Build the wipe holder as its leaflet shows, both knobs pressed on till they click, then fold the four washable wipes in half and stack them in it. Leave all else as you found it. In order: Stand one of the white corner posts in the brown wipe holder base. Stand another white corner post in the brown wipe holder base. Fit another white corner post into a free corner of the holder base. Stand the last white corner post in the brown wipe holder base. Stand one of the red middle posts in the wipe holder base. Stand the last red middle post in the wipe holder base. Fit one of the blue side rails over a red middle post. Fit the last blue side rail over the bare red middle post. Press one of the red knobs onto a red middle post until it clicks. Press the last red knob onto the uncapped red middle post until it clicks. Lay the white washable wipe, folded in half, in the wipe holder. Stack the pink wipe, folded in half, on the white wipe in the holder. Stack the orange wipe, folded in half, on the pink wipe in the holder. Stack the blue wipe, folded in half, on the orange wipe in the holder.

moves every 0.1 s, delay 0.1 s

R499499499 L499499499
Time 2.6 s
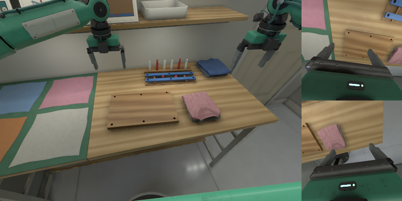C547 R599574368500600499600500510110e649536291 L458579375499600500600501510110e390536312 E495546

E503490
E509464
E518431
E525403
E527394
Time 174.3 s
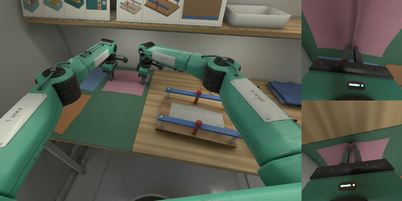C546 R490630412486599503481500402014e560564342 L439628422487599502481500402014e432565328 E494546

hold
L500502497
R501503500
R501503500500500500497 L500503497500500500496
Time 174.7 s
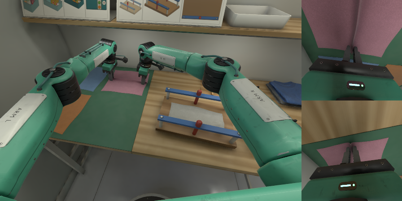C546 R490630412486599503481500402009e560564342 L439628422487599503481500402010e432565328 E494546

hold
R501502499500500500504 L500503497500500500504
hold
R501503499500500500495 L500502497500500500495
hold
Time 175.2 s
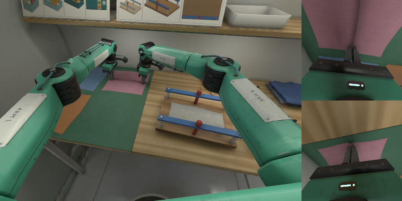C546 R490630412486599503481500402004e560564342 L439628422487599503481500402005e432565328 E494546

hold
L500503496
hold
R501502499
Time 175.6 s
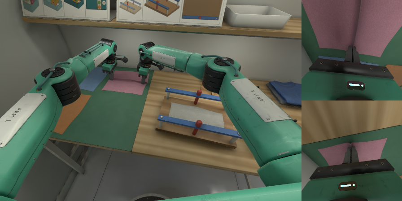C546 R490630412486599503481500402002e560564342 L439628422487599503481500402002e431565328 E494546

hold
hold
R500497500504500499500 L500497497503500500500
R500491499507500498500 L500492496507500499500
R500483498511500497500 L498484495511500498500
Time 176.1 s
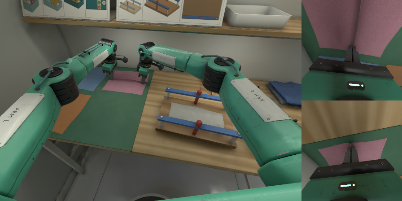C546 R490629412486599504482502402002e561563342 L439628422487599504481502402002e428565328 E494546

R500478495513500497500 L499479494513500497500
R500477494516500497500 L500477493516500497500
R500480493518500497500 L501480492517500497500e455488484
R499480490517500497500 L500479490517500496500e458489482
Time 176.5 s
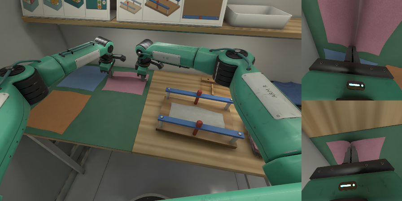C546 R490622411491597522482520404002e569556342 L439621420489597522482520404002e406560322 E494546

R499477486514500497500 L500477486514501496500
R500470479511501497500 L500470480510501496500
R500463474507501497500 L500462475507501497500
R500460468501502498500 L501460469501501498500
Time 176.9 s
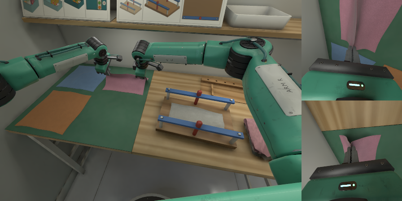C547 R490613405495591542483541410002e575547340 L439612414494591542483540410002e389556314 E494546

R501462463495502499500 L501462465496502499500
R502467460489502500500 L502466462489502500500e492480492
R502470457485502501500 L503470460485502501500e498479496
R506476455484502501500 L507475458484502501500e501482498
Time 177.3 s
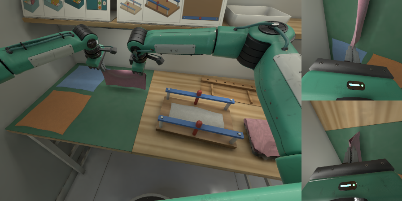C546 R490598391497592538482537409002e579537339 L439597401497592538481537409002e380548308 E494546

R511481453485502501500 L512480456484502501500
R517485451486502501500 L519484454485502501500
R524487452487502500500e525494493 L526486455486503501500
R531490458488502500500e530496491 L533490461488503500500
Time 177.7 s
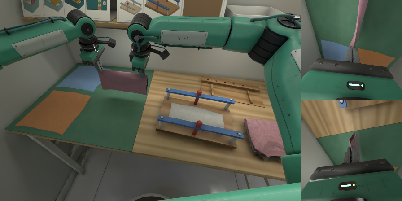C546 R493589373497598519478518404002e585533337 L443588383496598519479518404002e380542306 E494546

R535493467490502499500 L537493469490502499500
R541495474492502499500 L542496476492501499500
R545496477493501498500 L546497479494501498500e525498516
R548497478494501498500 L549498481495501498500e528496516
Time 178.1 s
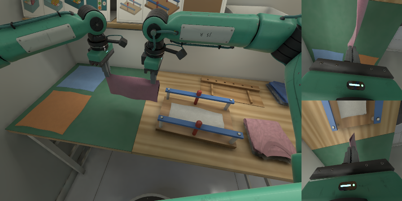C546 R507586358498600506476506403002e599532332 L457585370497600505476504403002e385540310 E494546

R549498480495501498500 L549497482496501498500e530496516
R549498483 L549499484
R548499486 L548500486
R548500488 L549501488
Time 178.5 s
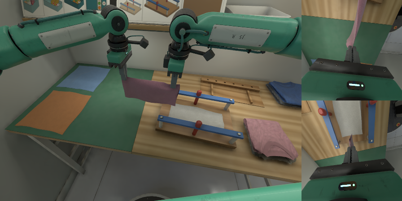C546 R527585351500600500475500403002e616534324 L477584363499600500475500403002e397538316 E494546

R548501490e539508471 L549500490e538498514
R549501492e537508469 L549500492e541498513
R549501493e535510468 L548501493e541498511
R548501494 L548502493e543500510
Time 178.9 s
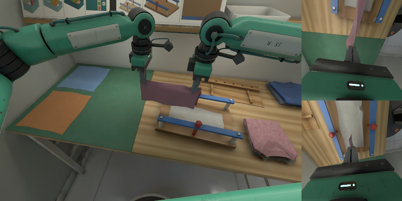C546 R547586347500600500475500403002e633537312 L497585360499600500475500403002e412537322 E494546

R548502495 L548502495e544501508
R550503496 L550504497e549503507
R551505499 L550506500e550505505
R542508505 L542509505e544507503
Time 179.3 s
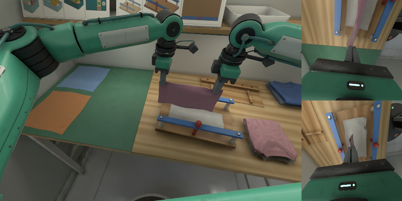C546 R568587345500600500475500403002e646543297 L518586358499600500475499403002e430537326 E494546

R530511510 L530510510e536509502
R517512515 L516512514e524510501
R509511515 L508513515e518510501
R504507509 L503508509
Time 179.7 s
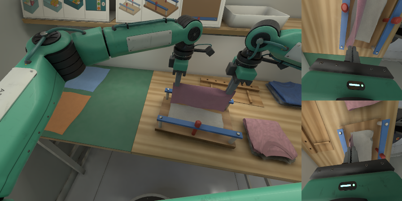C546 R582592350500600500475500403002e651547289 L531591362499600500475499403002e445540327 E494546

R501502503 L501502502
hold
hold
hold
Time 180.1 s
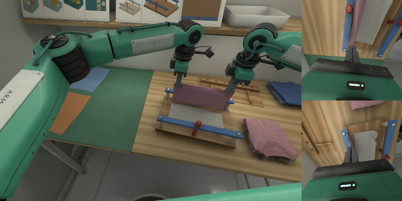C546 R583594352500600500475500403002e651547290 L533593364500600500475500403002e447541327 E494546

hold
R498499499
R497499499
hold
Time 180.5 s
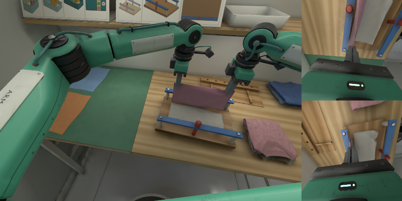C546 R583594352500600500475500403002e651547290 L533593364500600500475500403002e447541327 E494546

hold
hold
hold
hold
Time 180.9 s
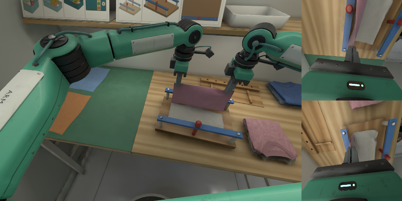C546 R582594352500600500475500403002e651547290 L533593364500600500475500403002e447541327 E494546

L499499499
hold
hold
hold
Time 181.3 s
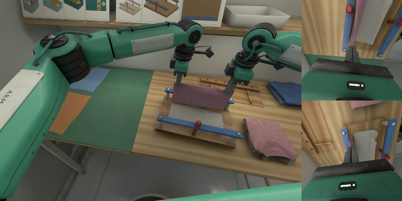C546 R582594352500600500475500403002e651547290 L533593365500600500475500403002e447541327 E494546

hold
hold
hold
hold
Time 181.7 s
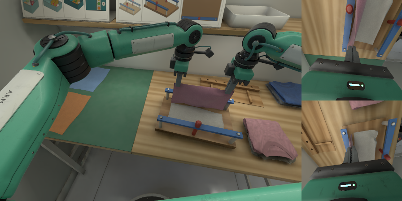C546 R582594352500600500475500403002e651547290 L533593365500600500475500403002e447541327 E494546

hold
hold
hold
hold
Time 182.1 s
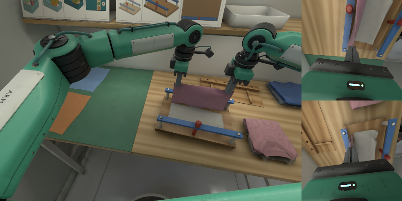C546 R582594352500600500475500403002e651547290 L533593365500600500475500403002e447541327 E494546

hold
hold
R498501495 L498500497
R498503492 L497503495
R498507489 L496506492
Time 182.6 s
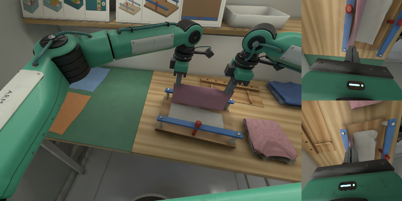C546 R582594351500600500475500403002e651547290 L532594364500600500475500403002e447542327 E494546

R497509487 L495508489
R496510485 L495510486
R495510484499500500500 L495511484499500500500
R495511483498500501500 L495511482498500500500
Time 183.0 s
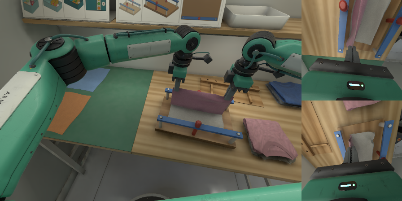C546 R581598346500600500475500403002e652549288 L531598360500600500475500403002e443543327 E494546

R495511484497500501500 L495510483497500500500
R495511484497500501500 L495511483497500501500
R495512484497500501500 L495512484496500501500
R495513484497500501500 L495513484496500501500e498507501
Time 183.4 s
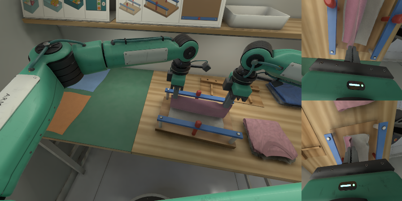C546 R580603340499600496475496403002e654551286 L529603353499600496475496403002e440546328 E494546

R495512485496500501500 L495513484496500501500e498507501
R496512485496500501500 L495513484497500501500e499507501
R496513485497500501500 L495513485497500501500
R496514485497500501500 L496513486497500501500
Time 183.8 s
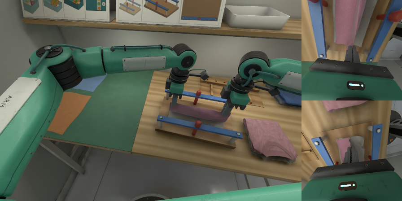C546 R578609334498600491475491404002e655553285 L528608347498600491475491404002e439549328 E494546

R495513486497500501500 L496513486496500501500
R495514486497500500500 L495514485496500500500
R496513486497500500500 L495514486497500500500
R496512487497500501500 L496513487498500501500
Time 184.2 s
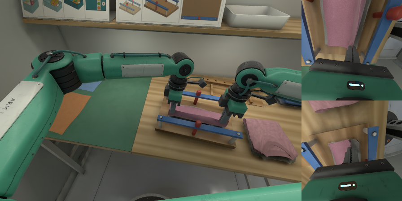C546 R577615328497599487475487404002e655555284 L526614342497599486475486404002e437553329 E494546

R497512489497500501500 L497511489498500501500
R498510491 L498509491498500500500
R498507493498500500500 L498507493498500500500
R498503496 L498504496
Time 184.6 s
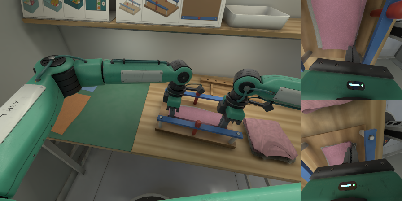C546 R576620324496599484475483405002e655556283 L525619338496599484475483405002e436556329 E494546

hold
hold
hold
R499499499501500500518 L499500499500500500518
